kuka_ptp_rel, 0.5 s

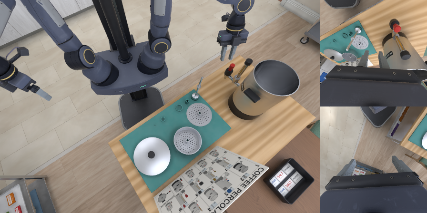R joints 23 -20 5 109 -17 85 22, 250 -360 341, 0 0 -100, 64 77 0, 110. L joints 83 -14 22 108 15 62 -75, 269 472 285, 32 -5 -95, 14 99 -1, 29. Torso joints 588. Base. Camera 680 55 872, -40 8 -91, 27 96 -3

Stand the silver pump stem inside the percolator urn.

R: PTP_REL {A1 0.01, A2 0.02, A3 -0.03, A4 0.06, A5 -0.01, A6 -0.09, A7 -0.01}
L: PTP_REL {A1 -11.71, A2 -1.99, A3 -2.25, A4 9.13, A5 8.44, A6 2.26, A7 -24.25}
